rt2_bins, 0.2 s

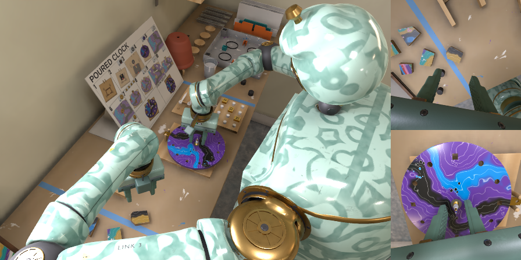R 377 -134 67, 0 0 -100, 93 38 0, 31. L 364 172 157, 1 0 -100, -56 -83 -1, 50. Base. Camera 79 463 867, 31 -59 -75, -84 -54 9

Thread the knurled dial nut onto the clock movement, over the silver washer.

0 128 127 143 128 128 130 174 128 128 128 128 128 128 139 128 128 128
